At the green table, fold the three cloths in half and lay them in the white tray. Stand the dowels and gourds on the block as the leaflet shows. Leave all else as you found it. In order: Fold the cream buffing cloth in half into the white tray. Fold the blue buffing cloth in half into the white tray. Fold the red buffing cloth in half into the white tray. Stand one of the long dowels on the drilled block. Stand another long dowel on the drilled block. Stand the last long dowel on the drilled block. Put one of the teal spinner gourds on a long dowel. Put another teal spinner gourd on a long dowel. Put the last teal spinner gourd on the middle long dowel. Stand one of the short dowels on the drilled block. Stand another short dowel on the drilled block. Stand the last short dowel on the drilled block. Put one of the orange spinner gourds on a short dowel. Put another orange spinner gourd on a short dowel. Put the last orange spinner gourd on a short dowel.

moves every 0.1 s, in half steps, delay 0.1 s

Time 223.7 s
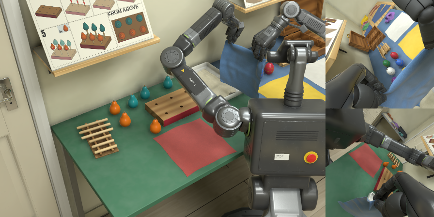C538 R604703595491599513418500443000t515543623i522552626m506551625r487547622l473549609e691687580 L578703632487598517418500443000t514463624i521450625m502452625r487453622l472451610e510693570

R481500532506500503500 L480498533504502502500
R480500533506500503500 L480498533505502501500
R479500531e471496503 L480500533504500502500
R479500531504500502500e470498504 L479500531504500502500e504492500
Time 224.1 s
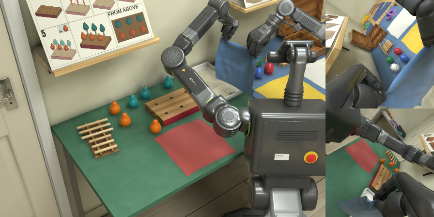C538 R600703603489598516418500443000t515543623i522552626m506551625r487547622l473549609e685688582 L574703640486597520417500444000t514463624i521450625m502452625r487453622l472451610e511693571

R480498530505500504500 L479498531504500502500
R479498528505500504500 L479494531505500501500
R480500530504502502500 L481500532504500502500
R480500533504500502500 L480502533504500502500
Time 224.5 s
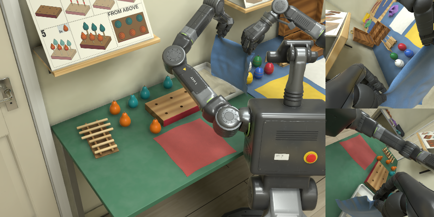C538 R595703609487597518418500443000t515543623i522552626m506551625r487547622l473549609e679688583 L569703647485596522418500443000t514463624i521450625m502452625r487453622l472451610e512692571

R479500531504500502500 L479502531504500502500
R479500531506500503500 L477500532504500502500
R480500530 L479498531504500502500
R480500530505500504500 L480498530504500502500
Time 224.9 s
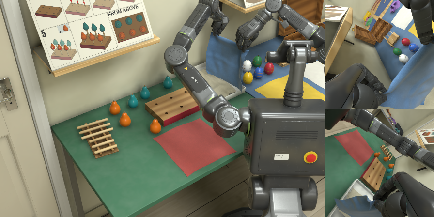C538 R590704617486597521418500443000t515543623i522552626m506551625r487547622l473549609e672688583 L564704654484596524418500443000t514463624i521450625m502452625r487453622l472451610e514692573

R480500530e458494494 L479500531504500502500
R479500528504500502500e459490489 L479500531504500502500
R485498522505500501500e463490491 L484500525
R490498515504500502500 L491500517
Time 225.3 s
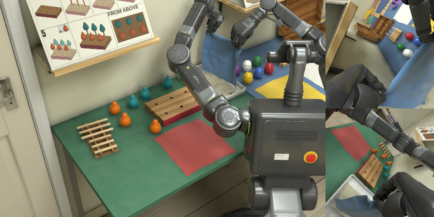C538 R585705624484596523418500443000t515543623i522552626m506551625r487547622l473549609e663687582 L559704661482595526418500443000t514463624i521450625m502452625r487453622l472451610e517692575

R497496506 L495498507
hold
hold
L502496496501500502500
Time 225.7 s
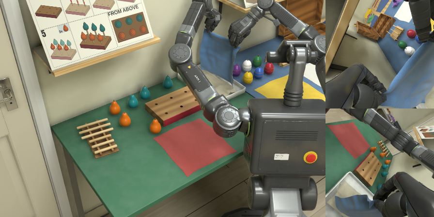C538 R583705626483596524418500443000t515543623i522552626m506551625r487547622l473549609e660687582 L557705664482595526418500443000t514463624i521450625m502452625r487453622l472451610e518693576

hold
hold
hold
L502498499
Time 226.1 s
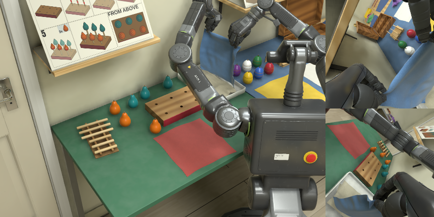C538 R583705626483596524418500443000t515543623i522552626m506551625r487547622l473549609e660687582 L557704663481595526418500443000t514463624i521450625m502452625r487453622l472451610e518692576

hold
hold
hold
hold
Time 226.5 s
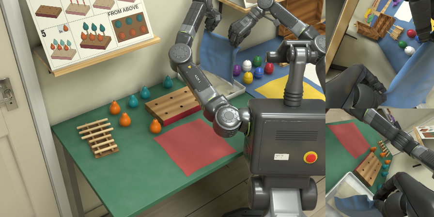C538 R583705626483596524418500443000t515543623i522552626m506551625r487547622l473549609e660687582 L557705664481595526418500443000t514463624i521450625m502452625r487453622l472451610e518692576

hold
R506502499 L504502500
R509508499 L508508502
R511516503 L511516503
R514520504500502500500 L511520503
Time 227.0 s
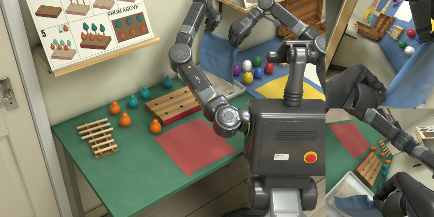C538 R584706626483596524418500443000t515543623i522552626m506551625r487547622l473549609e661687582 L558705664482595526418500443000t514463624i521450625m502452625r487453622l472451610e518693576

R510522501 L508524502503500501500
R505522497 L504524500
R498522492 L497524495
R492520491 L491522492
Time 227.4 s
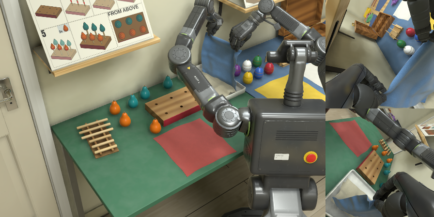C538 R585710627483596524418500443000t515543623i522552626m506551625r487547622l473549609e664690584 L560711665481594527418500443000t514463624i521450625m502452625r487453622l472451610e517695576

R488518486 L489518488
R487516485 L486516487e480502489
R487516485 L485516486e481504488
R488516486 L483514487
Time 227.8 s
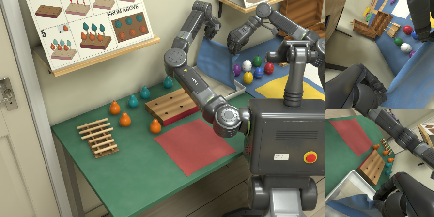C538 R582715625484596524418500443000t515543623i522552626m506551625r487547622l473549609e665692585 L557715663481594527418500443000t514463624i521450625m502452625r487453622l472451610e513697574

R485516486 L483516487
R485516486 L483516487
R485516486 L485516486
R487516485e494500501 L485516486
